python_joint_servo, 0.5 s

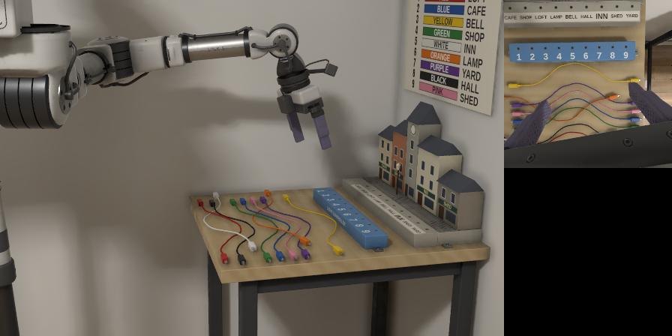R joints -76 93 84 92 -88 -79 -30, 782 272 210, 30 0 -95, 22 -97 7, 110. Torso joints 683. Base. Camera 381 -1087 517, 19 95 -25, 98 -19 0
arm.servo_j([-1.328, 1.620, 1.466, 1.610, -1.541, -1.378, -0.524])
arm.gripper.move(0.110)
torso.move(0.683)
base.move(0.000, 0.000, 0.000)

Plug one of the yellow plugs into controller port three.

arm.servo_j([-1.330, 1.621, 1.464, 1.615, -1.541, -1.378, -0.527])
base.move(0.060, 0.056, 0.000)
